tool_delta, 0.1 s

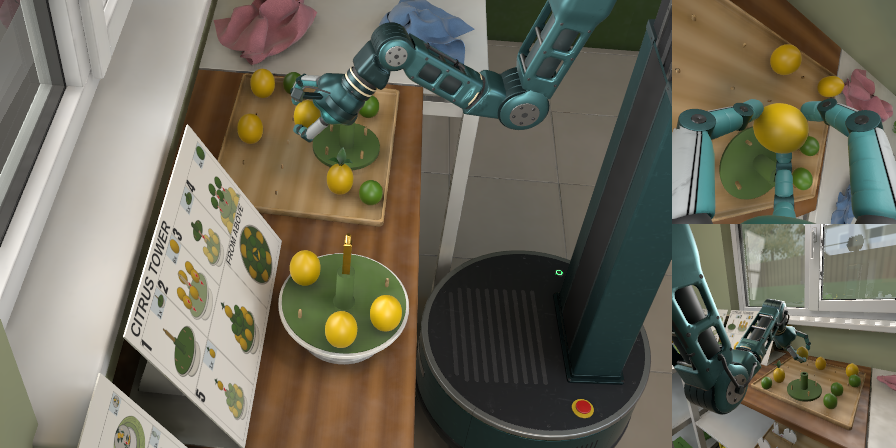R -12 1197 1373, -52 72 45, 32 -33 89, 47, tips 0 -32 152, 24 14 151, -30 17 152. Base. Camera 1320, 3 74 68, 100 -4 0

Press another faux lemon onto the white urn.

R496461460513505488485t500514495i489495496m517488493 B500500500
